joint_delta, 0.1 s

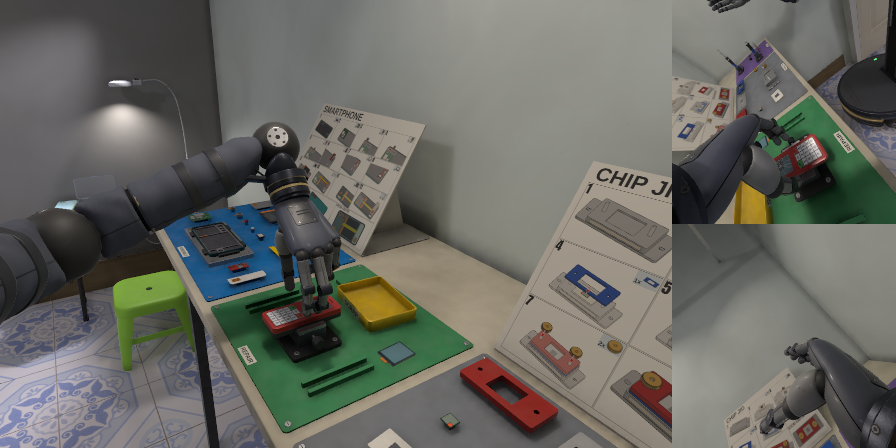R joints 39 45 -41 133 -19 -42 142, 531 -84 284, 52 85 9, 76 -51 41, 96, tips 15 -12 123, 21 106 124, 4 106 125, -13 107 122, -28 104 102. L joints 29 74 -6 75 108 -104 -78, 428 520 74, 0 0 -100, -24 97 0, 57, tips 15 -11 124, 24 -83 125, 6 -83 125, -10 -40 66, -21 -39 60. Torso joints 555. Camera 314 -10 406, 28 88 -38, 95 -30 1

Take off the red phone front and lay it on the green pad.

L484496502498497511491501t500500500i500500500m500500500r500500500l501500499
